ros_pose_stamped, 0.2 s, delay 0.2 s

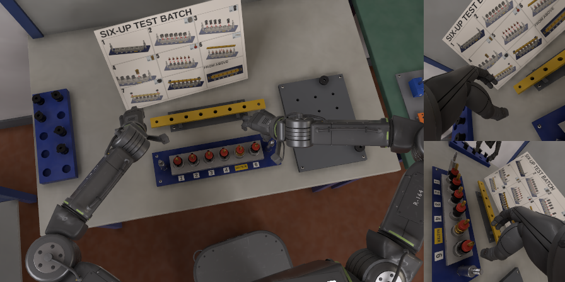R 493 -121 118, 1 0 -100, 81 59 1, 51, tips 12 7 104, 20 71 105, 5 71 105, -8 34 53, -19 33 47. L 605 187 135, -1 0 -100, -100 7 1, 52, tips 12 -7 104, 20 -72 105, 5 -72 105, -8 -34 55, -18 -33 50. Base. Camera 246 88 1170, 24 -7 -97, -30 -95 0
right_pose: {position: {x: 0.4935, y: -0.1208, z: 0.1185}, orientation: {x: 0.453, y: 0.891, z: 0.002, w: 0.002}}
right_gripper: {position: 0.0508}
right_thumb: {thumb_x: 0.0122, thumb_y: 0.0072, thumb_z: 0.1044}
right_index: {index_x: 0.0201, index_y: 0.0706, index_z: 0.1050}
right_middle: {middle_x: 0.0054, middle_y: 0.0707, middle_z: 0.1052}
right_ring: {ring_x: -0.0084, ring_y: 0.0339, ring_z: 0.0528}
right_little: {little_x: -0.0186, little_y: 0.0329, little_z: 0.0475}
left_pose: {position: {x: 0.6054, y: 0.1873, z: 0.1349}, orientation: {x: 0.681, y: -0.732, z: -0.004, w: 0.003}}
left_gripper: {position: 0.0523}
left_thumb: {thumb_x: 0.0124, thumb_y: -0.0068, thumb_z: 0.1044}
left_index: {index_x: 0.0201, index_y: -0.0717, index_z: 0.1054}
left_middle: {middle_x: 0.0053, middle_y: -0.0716, middle_z: 0.1050}
left_ring: {ring_x: -0.0080, ring_y: -0.0341, ring_z: 0.0551}
left_little: {little_x: -0.0175, little_y: -0.0326, little_z: 0.0501}
base: {forward: 0.0000, left: 0.0000, turn_left: 0.000}

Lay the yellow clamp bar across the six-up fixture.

right_pose: {position: {x: 0.5762, y: -0.1319, z: 0.1214}, orientation: {x: 0.606, y: 0.795, z: 0.001, w: -0.002}}
right_gripper: {position: 0.0517}
right_thumb: {thumb_x: 0.0123, thumb_y: 0.0064, thumb_z: 0.1043}
right_index: {index_x: 0.0201, index_y: 0.0710, index_z: 0.1050}
right_middle: {middle_x: 0.0054, middle_y: 0.0719, middle_z: 0.1051}
right_ring: {ring_x: -0.0084, ring_y: 0.0339, ring_z: 0.0551}
right_little: {little_x: -0.0180, little_y: 0.0329, little_z: 0.0490}
left_pose: {position: {x: 0.6420, y: 0.1014, z: 0.0768}, orientation: {x: 0.663, y: -0.748, z: -0.001, w: 0.001}}
left_gripper: {position: 0.0524}
left_thumb: {thumb_x: 0.0125, thumb_y: -0.0068, thumb_z: 0.1044}
left_index: {index_x: 0.0201, index_y: -0.0718, index_z: 0.1054}
left_middle: {middle_x: 0.0052, middle_y: -0.0718, middle_z: 0.1051}
left_ring: {ring_x: -0.0081, ring_y: -0.0342, ring_z: 0.0549}
left_little: {little_x: -0.0173, little_y: -0.0326, little_z: 0.0501}
base: {forward: 0.0000, left: 0.0002, turn_left: 0.000}
